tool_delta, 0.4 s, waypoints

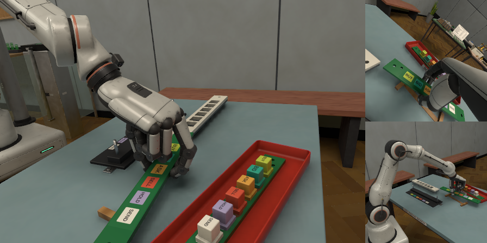R -68 280 470, 0 100 0, 95 0 -31, 43, tips 22 34 176, 34 99 178, 9 98 178, -14 57 86, -30 57 77. Base. Camera 1182, -3 37 93, 100 9 0

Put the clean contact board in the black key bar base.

R521490451501500501485t502522494i499490498m500488496r500502495l500502496 B500500500
